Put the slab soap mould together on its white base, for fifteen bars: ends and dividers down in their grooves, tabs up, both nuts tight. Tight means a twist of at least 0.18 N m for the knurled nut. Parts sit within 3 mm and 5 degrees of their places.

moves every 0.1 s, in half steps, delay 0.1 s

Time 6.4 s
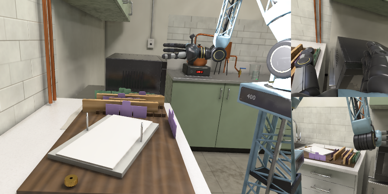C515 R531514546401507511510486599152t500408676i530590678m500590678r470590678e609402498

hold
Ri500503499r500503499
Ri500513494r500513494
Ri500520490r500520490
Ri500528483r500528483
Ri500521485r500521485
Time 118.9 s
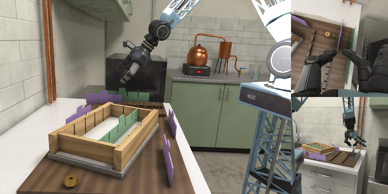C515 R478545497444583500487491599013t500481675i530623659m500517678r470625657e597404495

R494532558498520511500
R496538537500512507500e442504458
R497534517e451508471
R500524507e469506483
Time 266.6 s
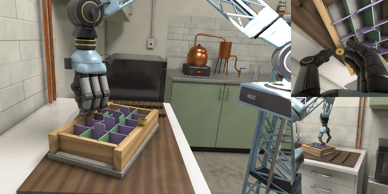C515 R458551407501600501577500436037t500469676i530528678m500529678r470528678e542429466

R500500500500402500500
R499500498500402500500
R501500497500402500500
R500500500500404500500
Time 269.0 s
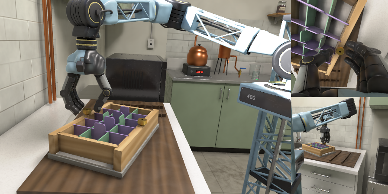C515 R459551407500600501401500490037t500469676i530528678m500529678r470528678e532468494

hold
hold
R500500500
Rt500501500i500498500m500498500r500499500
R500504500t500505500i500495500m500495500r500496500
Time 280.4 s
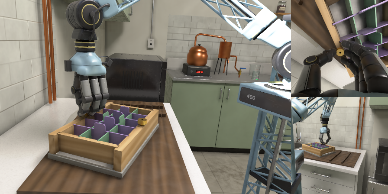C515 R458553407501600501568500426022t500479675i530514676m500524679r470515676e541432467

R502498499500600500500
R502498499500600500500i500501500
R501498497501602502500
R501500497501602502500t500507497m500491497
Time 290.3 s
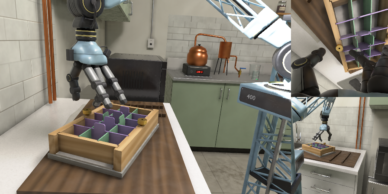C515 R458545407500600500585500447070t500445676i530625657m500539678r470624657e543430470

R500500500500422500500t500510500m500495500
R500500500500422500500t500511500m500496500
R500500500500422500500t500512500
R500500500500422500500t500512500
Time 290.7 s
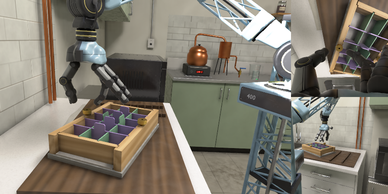C515 R458545407500600500600500500051t500456676i530625657m500531678r470624657e541436477

R500500500500424500500t500502499i500499500m500496499
R500500500500424500500t500504499i500496504m500492498r500498502
R500500500500422500500t500503500i500501500m500501500r500500499
R500500500500422500500t500501500m500501500
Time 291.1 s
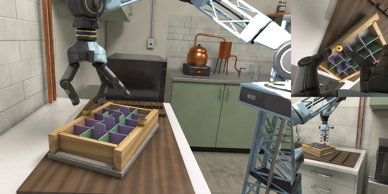C515 R458545407500600500585500552038t500464676i530623658m500526677r470624657e540441482

R500500500500422500500t500505499i500499501m500497499r500499501
R502500499500424500500t500501500i500501499m500502501r500503497
R502500499500424500500t500501500m500501501
R499500498500422500500t500501500m500504501r500504496
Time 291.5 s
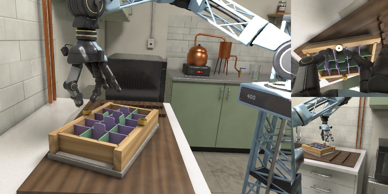C515 R458545407500600500546500589033t500468675i530623659m500525677r470621660e538447486

R500500500500422500500i500502498r500503497
R500500500500422500500e491536518
R500500500500422500500
R500500500500422500500r500503497
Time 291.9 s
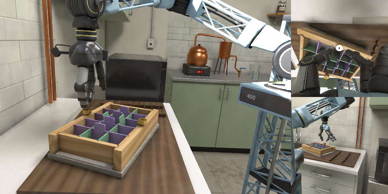C515 R458545407500600500492500600037t500468675i530623659m500528678r470620661e536453489

R500498500500424500500
R502500499500424500500r500503497
R500500500500422500500r500503497
R500502500500422500500r500503497
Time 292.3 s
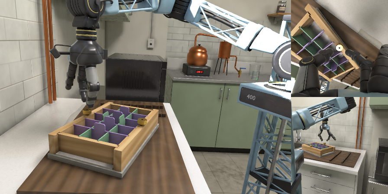C515 R458545407500600500442500581037t500468675i530623659m500528678r470618662e535459492

R500498500500422500500r500503497
R503500501501422502500
R500500500501422502500r500505496
R500500500500422500500
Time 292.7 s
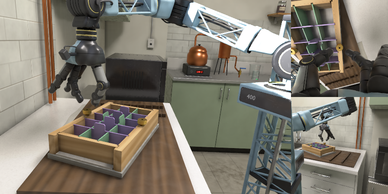C515 R458545407500600499408500538037t500468675i530623659m500528678r470616665e534464495

R500498500500426500500r500505496
R500500500500432500500r500505496e493526507
R500504500500444500500r500504496
R500510500500458500500
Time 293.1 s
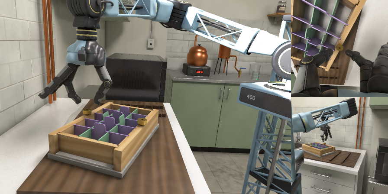C515 R458544407499600499401499487037t500468675i530623659m500528678r470621660e533469496

R500510500500476500500r500504496
R502504499501490502500r500503497
hold
hold
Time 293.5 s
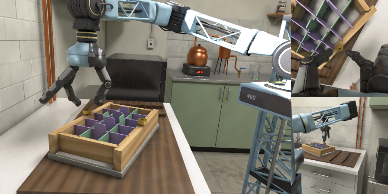C515 R458546407499600499406499467037t500468675i530623659m500528678r470621661e532471497

R500504500r500503497
R502518499501500502500
R502532499501500504500r500503497
R502536499r500503497
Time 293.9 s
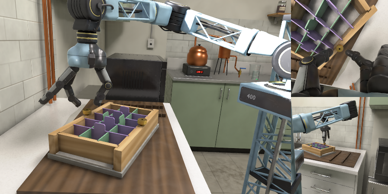C515 R458547407499600500406499467037t500468675i530623659m500528678r470619662e532472497

R503528501i500502498m500498500r500506494
R502516499t500504500m500495500
hold
Rt500504500m500495500
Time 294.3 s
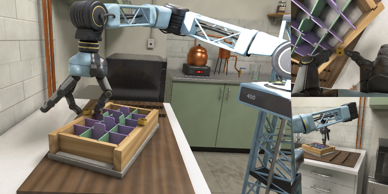C515 R459553407497600500406497467034t500469675i530622659m500527678r470618663e532474498

Rt500504500m500499500
Rt500504501
Rt500504501m500501500
Rt500504500
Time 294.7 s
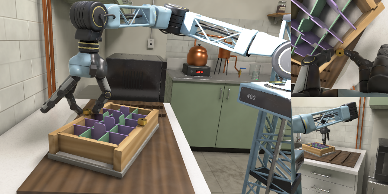C515 R459553407497600500406497467027t500474676i530622660m500524678r470619662e532474498

Rt500505500
Rt500501500m500499500
Rt500509497i500501499m500485495r500504496
Rt500518493i500498502m500472489r500501499
R500500500500504500500t500524489i500494505m500463483r500497503
R500498500500526500500i500492506m500465483r500495504
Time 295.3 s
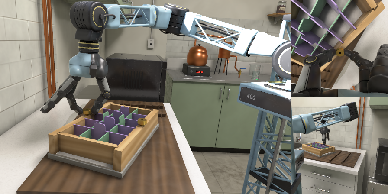C515 R459553407497600500406497467021t500478676i530621661m500523678r470618663e532474498

R500498500500552500500t500524489i500491506m500464483r500494504
R499498498500568500500i500493505r500494504e500484490
R499498498500568500500i500492505r500495503
R500498500500546500500i500492505r500494504
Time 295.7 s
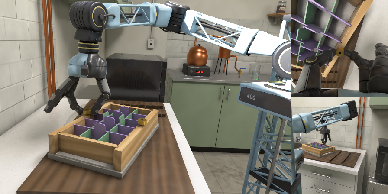C515 R459553407497600501400497496020t500479675i530611668m500522678r470610668e532471496

R500498500r500493504
Ri500494503
hold
Ri500496502r500496502
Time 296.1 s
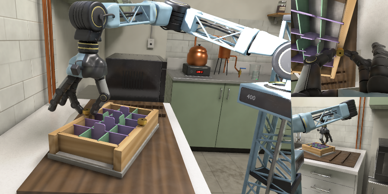C515 R459553407497600501401497515020t500479675i530602673m500522678r470603673e532470496

Ri500496502r500496502
hold
Ri500497501r500497501
R500496500
Ri500498501r500497501
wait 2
R500498500500524500500
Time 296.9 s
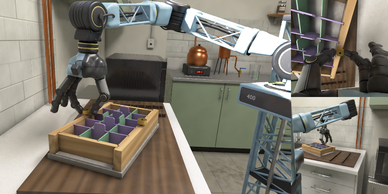C515 R459553407497600501401497515020t500479675i530595676m500522678r470596676e532470496

R500498500500544500500
R500496500500538500500
hold
hold
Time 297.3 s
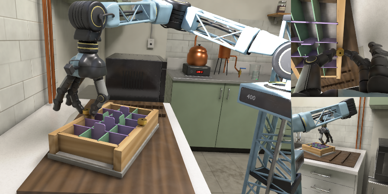C515 R459553407498600502406497534021t500479675i530595676m500523678r470596676e532468495

hold
R500498500500524500500
R500498500500544500500
R501498502500538500500
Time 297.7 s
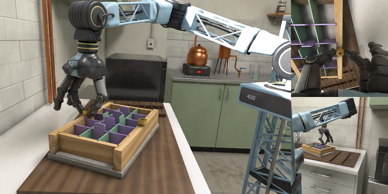C515 R458553406498600502409497542020t500479675i530595676m500522678r470596676e532468494

R502498503
hold
hold
Rt500518493m500472488r500499500
Rt500506498m500490497
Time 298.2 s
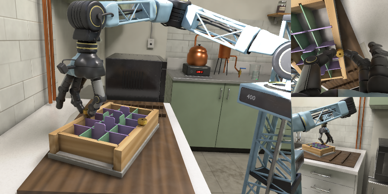C515 R458553406498600502415497552020t500479675i530595676m500522678r470595676e532466493

Rt500499500m500500501r500501500
Rm500501500r500501500
hold
Rt500500499m500500499
Rt500498499m500502499
Rt500493500i500510495m500505500r500509495
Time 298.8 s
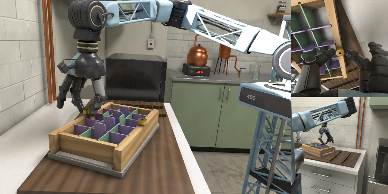C515 R458553407498600502415497553026t500476675i530595676m500525678r470596676e532466494

Rt500492500i500517491m500505500r500517491
Ri500521487m500503500r500517490
R500496500t500498500i500518487m500499500r500516489
R502480499i500510492m500499500r500511491
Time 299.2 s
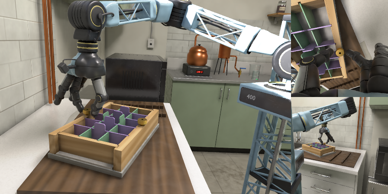C515 R458553407498600502415497553037t500469675i530614666m500530678r470612667e532466494

R503464498500504500500i500508493r500510492e504486499
R514456495500520500500e509476499
R527462493502540499500
R541476489500558500500r500501499
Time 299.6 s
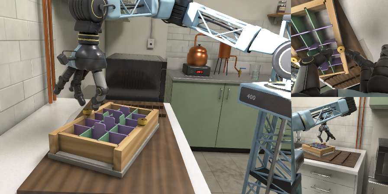C515 R460547406498600502420497560036t500469675i530623658m500529678r470624658e533463494

R547488484499568498500i500501499
R550498485499572498500
R549500486499572498500
R550500485499572498500
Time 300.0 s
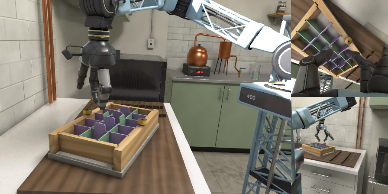C515 R469544403499600503457497590036t500469675i530625657m500529678r470624657e537455493

R550498485499572498500
R550500485499572498500
R550500485499572498500e523460494
R550498485497572499500e524460493
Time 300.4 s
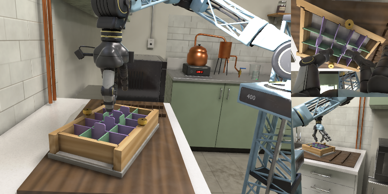C515 R480544400501600502506498600036t500469675i530625657m500529678r470625657e541446491

R550500485497572499500e526456489
R550498485500572500500e529450485
R551498486499572498500e528450481
R549498486499572498500e531448478
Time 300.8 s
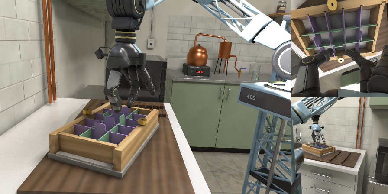C515 R490544397501600501554499584036t500469675i530625657m500529678r470625657e547436488

R549500486497572499500e533448474
R546500485500566500500e531452474
R542500488500558500500e529456475
R530506491499544498500
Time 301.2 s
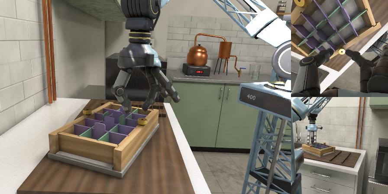C515 R499544394501600500587500549036t500469675i530625657m500529678r470625657e553426483

R523510494499530498500
R510508498500516500500
hold
hold
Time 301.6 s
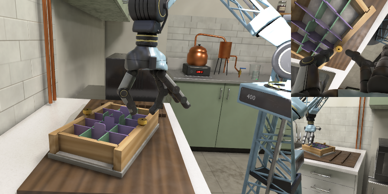C515 R503546393501600499595500531036t500469675i530625657m500529678r470625657e556421480

hold
R500500500
hold
R502500499
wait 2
R498512497501500497500
